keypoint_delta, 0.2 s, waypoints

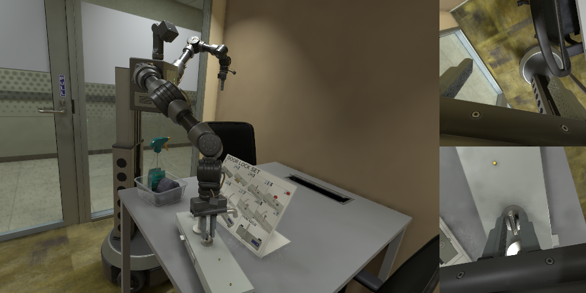R 11 469 639, 7 98 -16, -91 0 -41, 19. L 22 30 1853, 0 100 0, -4 0 -100, 110. Base. Camera 1313, 3 26 97, 99 -10 0

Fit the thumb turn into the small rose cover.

R500500501503499501495499497 L500501500 B500500500
